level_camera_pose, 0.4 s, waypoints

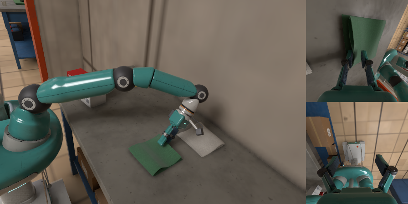R -333 339 42, 0 100 0, -82 0 -58, 96. L 107 542 561, -47 81 -34, -62 -58 -53, 23. Camera 1453, 6 54 84, 99 -11 0
R417585261500600500418500442096 L527635390453581466438442447023

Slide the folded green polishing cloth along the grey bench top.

L531631393457585470435448445046
